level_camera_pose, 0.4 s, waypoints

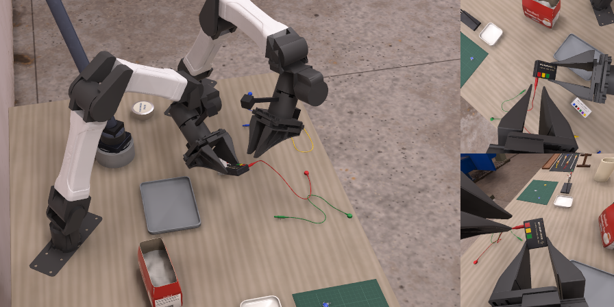R 1 1168 1277, 54 50 -68, -75 -8 -65, 34. L 53 1129 1284, -29 85 -44, -63 17 75, 20. Camera 1311, 0 66 75, 100 0 0
R500792569554550432425492435034 L513782571471585456437517575020

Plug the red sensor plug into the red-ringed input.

R494793569555557438429492430024 L521777583482589458456530584020
